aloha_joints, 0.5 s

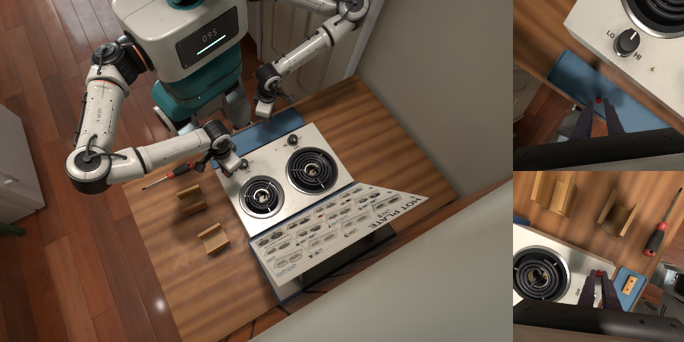R joints 99 42 -114 124 -95 72 -10, 353 -156 863, 1 0 -100, -100 -3 -1, 14. L joints 89 28 -113 129 74 -73 -45, 286 91 824, 1 0 -100, 53 -85 1, 24. Torso joints 362. Base. Camera 713 -324 1809, -29 24 -93, 67 75 -1
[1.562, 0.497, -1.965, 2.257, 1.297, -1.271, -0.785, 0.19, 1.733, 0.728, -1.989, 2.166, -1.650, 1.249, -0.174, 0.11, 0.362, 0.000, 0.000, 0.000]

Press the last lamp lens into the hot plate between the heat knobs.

[1.564, 0.498, -1.963, 2.259, 1.299, -1.273, -0.784, 0.19, 1.734, 0.733, -1.984, 2.169, -1.644, 1.253, -0.178, 0.00, 0.361, 0.000, 0.000, 0.000]
